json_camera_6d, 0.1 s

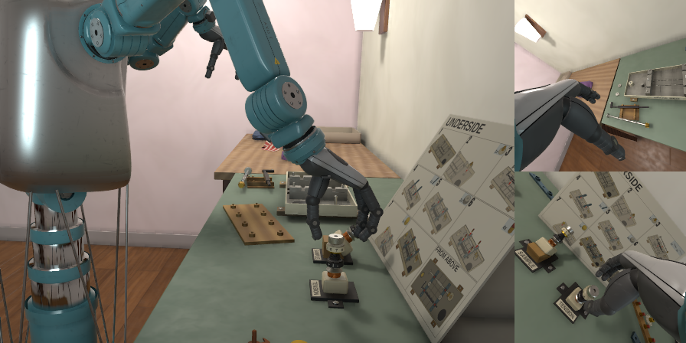R 126 93 723, -2 98 19, 100 0 8, 54, tips 15 14 125, 24 82 126, 7 86 126. L -95 -279 1331, -2 98 19, -72 12 -69, 96, tips 15 12 123, 21 -106 124, 4 -106 125. Base. Camera 332, 2 -98 -19
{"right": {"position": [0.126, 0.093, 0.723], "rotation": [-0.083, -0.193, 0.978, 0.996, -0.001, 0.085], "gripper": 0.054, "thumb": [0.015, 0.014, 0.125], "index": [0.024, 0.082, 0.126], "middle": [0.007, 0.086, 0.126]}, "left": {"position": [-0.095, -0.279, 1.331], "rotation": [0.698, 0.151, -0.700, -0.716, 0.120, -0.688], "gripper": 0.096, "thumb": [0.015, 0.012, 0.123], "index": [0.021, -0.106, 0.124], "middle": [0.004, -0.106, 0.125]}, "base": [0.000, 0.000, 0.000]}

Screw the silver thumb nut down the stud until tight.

{"right": {"position": [0.125, 0.095, 0.724], "rotation": [-0.296, -0.189, 0.936, 0.955, -0.042, 0.293], "gripper": 0.038, "thumb": [0.015, 0.020, 0.125], "index": [0.024, 0.075, 0.126], "middle": [0.007, 0.074, 0.126]}, "left": {"position": [-0.094, -0.279, 1.331], "rotation": [0.698, 0.151, -0.700, -0.716, 0.120, -0.688], "gripper": 0.096, "thumb": [0.015, 0.012, 0.123], "index": [0.021, -0.106, 0.124], "middle": [0.004, -0.106, 0.125]}, "base": [0.000, 0.000, 0.000]}
